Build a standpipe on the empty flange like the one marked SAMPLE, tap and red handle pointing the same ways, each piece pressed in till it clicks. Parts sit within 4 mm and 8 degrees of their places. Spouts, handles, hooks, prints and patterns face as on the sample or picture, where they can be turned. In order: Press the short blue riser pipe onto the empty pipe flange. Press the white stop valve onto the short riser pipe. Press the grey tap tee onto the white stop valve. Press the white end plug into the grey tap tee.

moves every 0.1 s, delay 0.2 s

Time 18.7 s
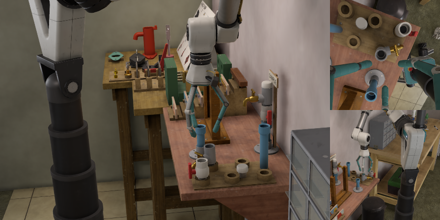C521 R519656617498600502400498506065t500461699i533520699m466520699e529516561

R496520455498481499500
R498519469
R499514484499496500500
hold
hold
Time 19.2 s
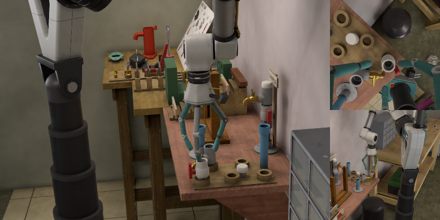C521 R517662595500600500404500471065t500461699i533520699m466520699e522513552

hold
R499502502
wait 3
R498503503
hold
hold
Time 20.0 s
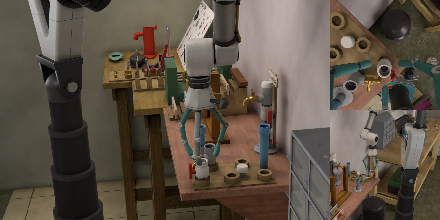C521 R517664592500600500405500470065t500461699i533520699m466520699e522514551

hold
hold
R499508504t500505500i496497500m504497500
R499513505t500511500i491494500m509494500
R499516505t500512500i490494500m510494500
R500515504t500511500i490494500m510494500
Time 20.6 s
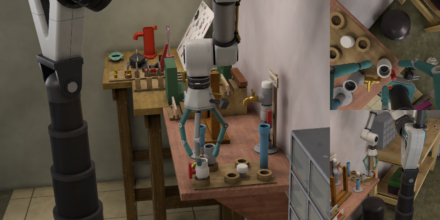C521 R517664592500600500405500470064t500462699i533519699m467520699e522515550

R500512503t500510500i490495500m510494500
R500509503t500510498i488493497m513493497
Rt500501500i499500500m501500500
Rt500507498i491495497m510495497
Rt500523492i471483488m529483488
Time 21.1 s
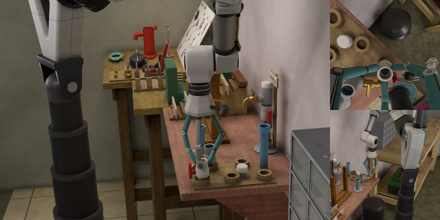C521 R517669593500600500405500470029t500480699i518510699m482510699e522522547

R499502503t500538483i453473474m547473474
R499499503t500542480i448470468m551470468
R499494503t500540481i449471469m551470469e501482509
R499485503i449469468m551469468e501470516
R499475503500499500500
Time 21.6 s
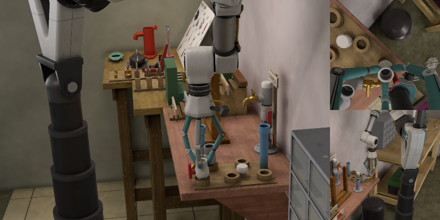C521 R517669593500600500405500470024t500483697i516511698m483510698e522523547

R499463505500494500500t500538483
R499455509500487500500
R499452516500476500500e489434542
R500453524499466501500e485445531
R500459533499458501500e484462516
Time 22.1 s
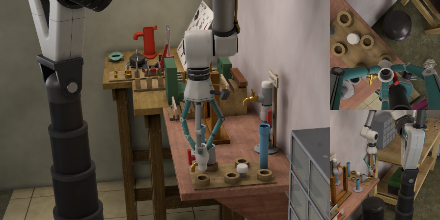C521 R517659593500600500406501465024t500483697i516510698m483510698e521508554

R501466540499454501500e488477507
R500475545500452501500e495491504
R501482549500452500500e502506497
R502489553500452500500e510514501
R502494554499452500500
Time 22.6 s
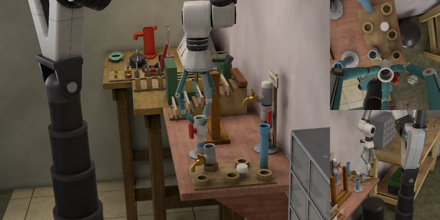C521 R517641607500600499442500418024t500483697i516510698m483510698e518491566

R502499554499452500500e521520515
R502503555499453500500e523525516
R503508557500458501500e525532515
R503511555500465501500e524530522
R503514548500476500500e521525522
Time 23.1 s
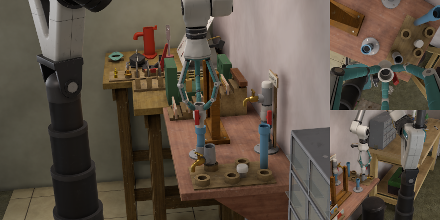C521 R518639627501600498504498400024t500483697i516510698m483510698e526497576

R502514537e515522515
R501511523501494500500
hold
hold
hold
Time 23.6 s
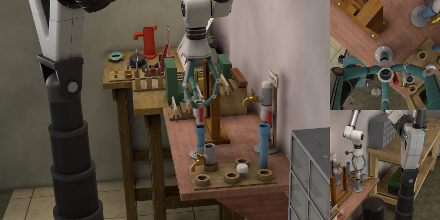C521 R519644642501600498530498405024t500483697i516510698m483510698e535506589

hold
hold
hold
R501501501
hold
Rt500537484m552470467
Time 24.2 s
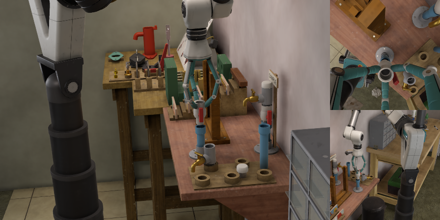C521 R519644643500600499531499405024t500483697i516510698m483510698e535507589

hold
hold
hold
R500503503498500499500i448470467m551469467
R500504503497500499500
R500506504e502506497
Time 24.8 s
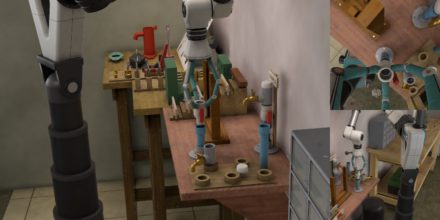C521 R519644643500600499531499405024t500483697i517510698m484511698e535507588

R500506504498500499500e503511490
R500508502e503515485
R500508501e503515483
R500509501e502512485
R500509502e501509489
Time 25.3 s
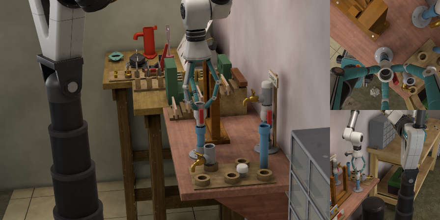C521 R519645643502600496531496405024t500483697i516511698m483510698e537508591

R500509502e501507490
R500509502e501507490
R501509501
R501509501
R500509501
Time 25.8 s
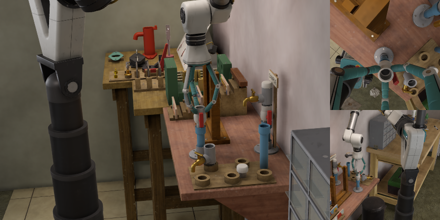C521 R519649643502600496531496405024t500483697i516511698m483510698e538512592

R500509502
R500509502
R500511502
R501513502
R501515501t500539482i450470469m551470469
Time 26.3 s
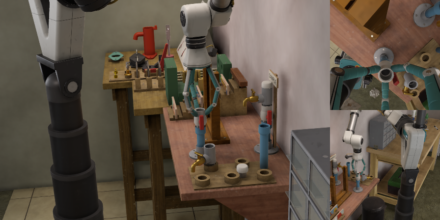C521 R519651643502600496531496405024t500483697i516511698m483511698e539513593

R501517501
R501518501
R501502501
hold
hold
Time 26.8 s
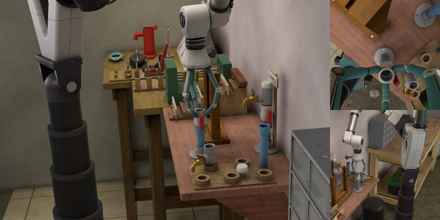C521 R519652643502600496531495405024t500485696i516512698m484512698e539514594

hold
hold
hold
R501502501
hold
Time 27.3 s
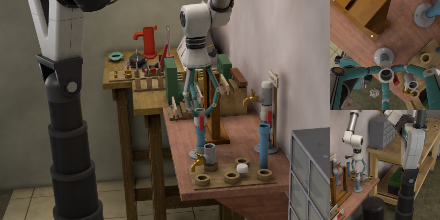C521 R519651643502600496531495405024t500484696i516512698m483511698e539513593

R501501501
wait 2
Rt500529488i461476480m540476480
R500500501t500510496i486491495m514491495
R500499501t500499500i500500501m500500501
R500496502t500499500i501501500m499501500
R500490502t500499500i501501500m499501500
R500482501t500499499i501501499m499501499
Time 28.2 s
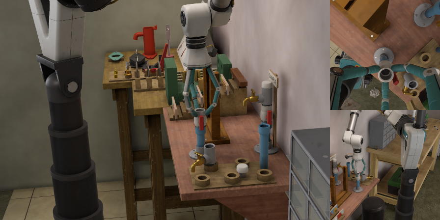C521 R519651643502600496531496405028t500481697i518512699m482512699e539513593

R501476497500498500500t500494501i505503500m495503500
R502473490500495500500t500485502i511505500m489506500
R504477477500487500500t500483503i514507501m487507501
R506485464501479500500t500487502i511505501
R508500452502470500500
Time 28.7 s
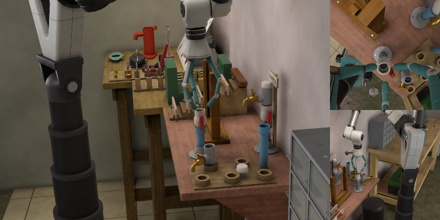C521 R519643641502600496533496406048t500470698i526516699m473516699e536509587

R508515446503465500500m498500500
R507531448502461499500
R505543455502460499500m499500500
R504550466501464498500
R503551477501471498500
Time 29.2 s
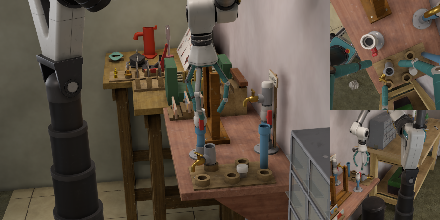C521 R523645622503600501569499427065t500461700i534520700m466519700e527513559

R502545487501481498500
R501535495500490499500
R500522500
hold
hold
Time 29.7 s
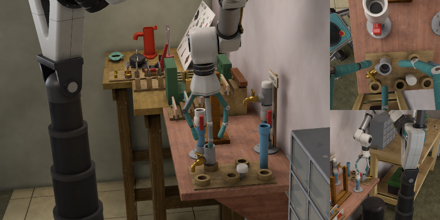C521 R524662614504600504588498453065t500461700i534520700m466520700e526525551

hold
hold
R500508503t500503500i498498500m503499500
R500513504t500509500i493495500m507496500
R500517504t500512500i490494500m510494500
R501516504t500512500i489494500m511494500
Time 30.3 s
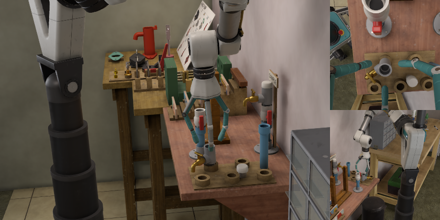C521 R524663613504600504588498453065t500461700i534520700m466520700e527527553

R501512503t500512500i489494500m511494500
R501508503t500506498i493496498m507496498
Rt500520493i476486491m523486491
Rt500505498i494496498m506496498
Rt500519494i477487491m524486491
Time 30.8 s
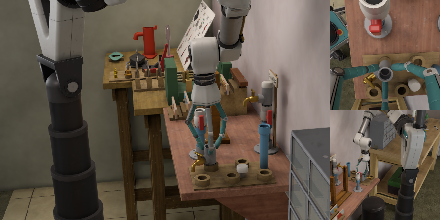C521 R524668614504600504588498453030t500479699i519511699m481511699e530530555

Rt500534487i459476479m541476479
R500499502t500543481i448470469m551470469
R500494502
R499485503t500540481m550469469
R499476503500501500500t500539482i450471470m550469470
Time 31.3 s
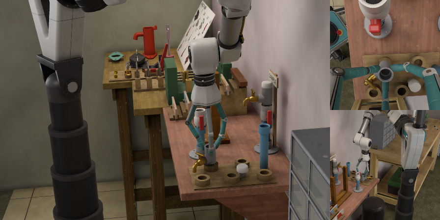C521 R524668614504600504588498453025t500483698i517510698m484511698e530530555

R499464504500506500500m549470470
R500454506499513501500i449470469m550469469e475472476
R499444509498524502500e475466481
R499437514497533503500e477461488
R498434522497539503500e481461496
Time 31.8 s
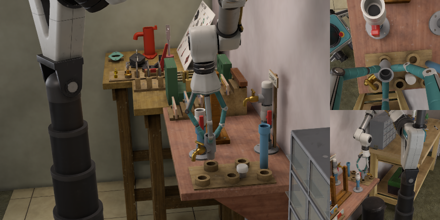C521 R524658614504600504586498449025t500483697i517510698m483511698e525524550

R496436529497540503500e486462505
R495445540497531502500
R493457548498520501500
R492475555498510501500
R492492557
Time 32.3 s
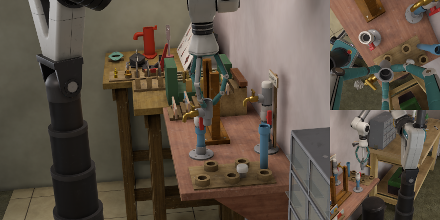C521 R522633621502600500553499415025t500483697i517510698m483511698e521508554

R493505548
R495512536
R497511521
hold
hold
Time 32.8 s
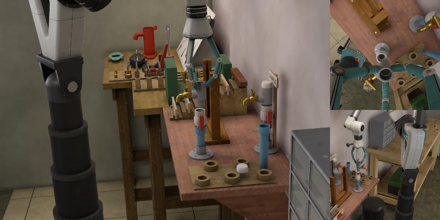C521 R519628640501600497546497411025t500483697i517510698m484511698e528498578

R500502502501500500500
hold
hold
hold
R500502502
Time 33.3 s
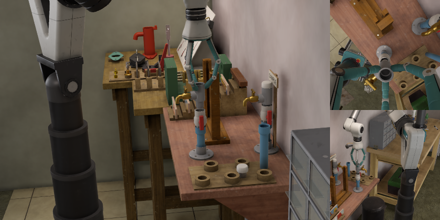C521 R519630642501600498546498411025t500483697i517510698m484511698e530499581

R500504503499499500500
R500505503
R500506504499498500500i448471468m551468468
R500507503
R500508502
R501508502
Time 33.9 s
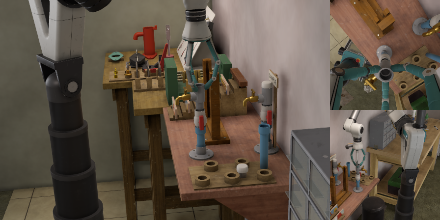C521 R519631643501600498547498412025t500483697i516510698m483511698e530499582

R501508502
R501508502
R500509502
R500509501
R500509502
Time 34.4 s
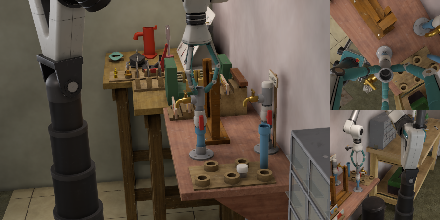C521 R519633643501600498548498412025t500483697i516511698m483510698e531501584

R501509502
R501509502
R500509502
R500510501
R500512501t500538483i449469468m552469468
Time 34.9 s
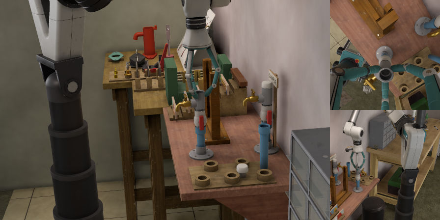C521 R519636643501600498548498412024t500483697i516511698m483511698e533502586

R501514501
R501516501500500500500t500540481i450469469m551470469
R501518500
R501502502
R501501501
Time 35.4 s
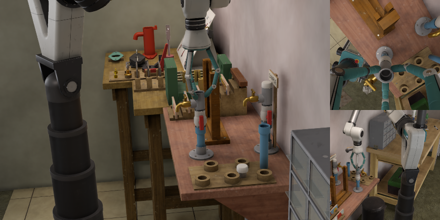C521 R519637643501600498547497412024t500484697i516511698m483511698e533502587

hold
hold
hold
hold
R500502501
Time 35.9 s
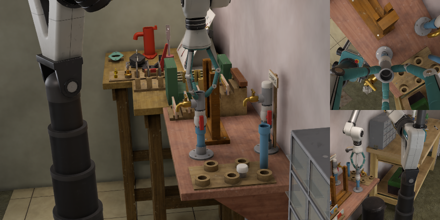C521 R519637643501600498547497412024t500484696i516512698m483512698e533502586

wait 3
R501501501t500520492i473483488m528483488
R501500501t500501500i500500501m500500501
R500498501t500499500i501501500m499500500
R500496501t500499500i501501500m499501500
R500490502t500499499i501501499m499501499
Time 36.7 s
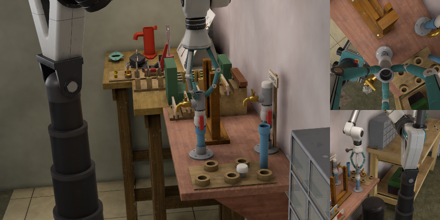C521 R519636643501600498547498412026t500483697i517512698m482512698e533502586

R501483501t500499500i501501500m499501500
R505476495t500490501i508504500m493504500
R510475486t500482502i513506501m487506501
R520481471t500483502i513506501m487506501
R529491457
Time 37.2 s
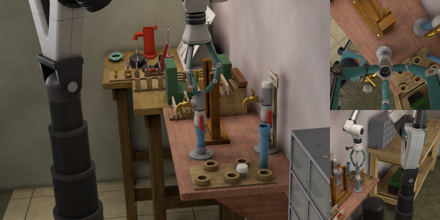C521 R519632643501600498547498412035t500478697i520514698m479514699e530500582

R535505447i504501500
R537518443
R536531444500500500500t500499500i501500500
R534540448
R531550453500500500500
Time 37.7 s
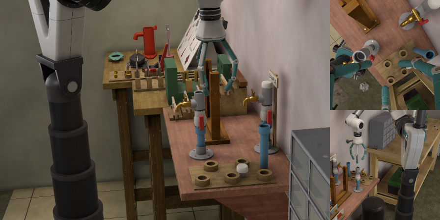C521 R530628626501600499547498412065t500462699i534519699m466520700e522506556

R528557459
R524564466500500500500
R520568473e498549484
R514566481e501545490
R510561487e509528503
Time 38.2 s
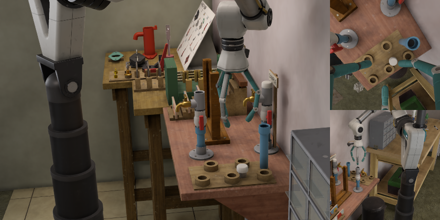C521 R542647607500600500547500412065t500461699i534520699m466520700e517524540

R506552493e516512515
R504543497
R503532500
R502519501500500500500
hold
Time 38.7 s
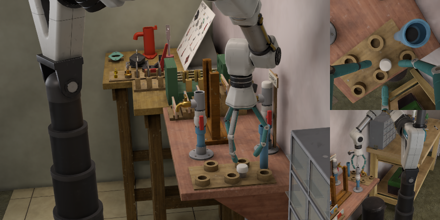C521 R546669600500600500548500412065t500461699i534520699m466520700e523533544

hold
hold
hold
R500507503t500502500i498499500m502498500
R499513504t500508500i493496500m507495500
R499516504501500500500t500511500i490494500m510494500
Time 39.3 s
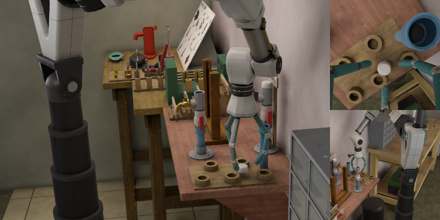C521 R546674600500600500548500412065t500461699i534520699m466520700e525534547

R500515504t500511500i490494500m511494500
R500511503t500511500i490494500m511494500
R500507502t500503500i495497499m505497499
Rt500517495i478488492m522488492
Rt500503500i497499500m503499500
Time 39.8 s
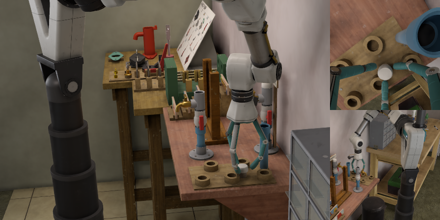C521 R546678601500600501548501412037t500475699i522513699m479512700e528535551

R500502502t500501500i498500500m502499500
Rt500516495i477487492m523487491
R499499502t500533486i458475477m542475477
R500494502t500541481i449470468m552470468
R500484502t500539482
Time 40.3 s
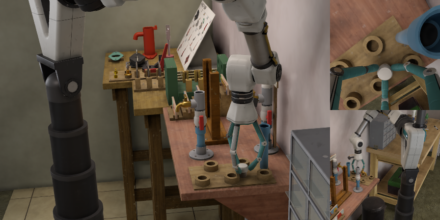C521 R546679601500600501548501412028t500479698i518510699m483510699e528536551

R500475502
R498464504i449471468
R496456509499499500500t500537484
R491449517499497500500
R487444525499496500500
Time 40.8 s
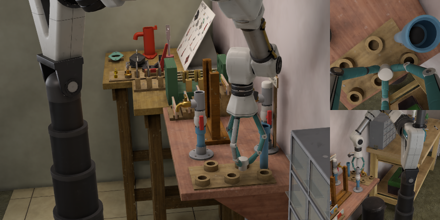C521 R546672601500600501547501412025t500482697i517510698m484510698e524534546

R483443531499495500500
R479444536499495500500
R476447540498494500500
R474450543498494500500
R473453546499494500500t500536484i448471468m552471468
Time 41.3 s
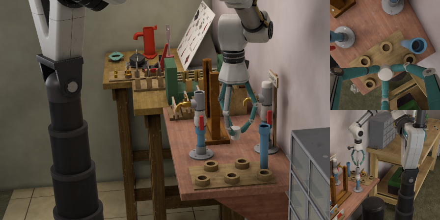C521 R541650609501600501552500415025t500482697i517510698m484510698e519526542

R471456548499494500500
R470459550499494500500
R469464552499495500500
R470473550500496500500
R473483545
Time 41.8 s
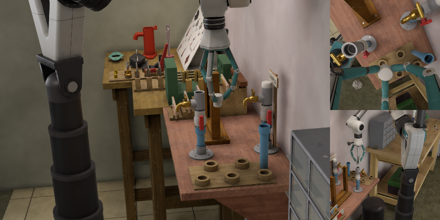C521 R530631626501600499559498419025t500482697i517510698m484510698e524510555

R479495534
R487504523
R493507513
hold
hold
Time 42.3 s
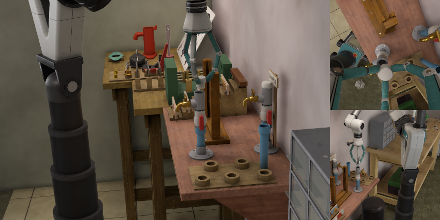C521 R520624641502600499562498421025t500482697i517510698m484510698e528500574

Rt500535485i447472467m552472467
hold
hold
R501502502499500500500
R500504502498500500500
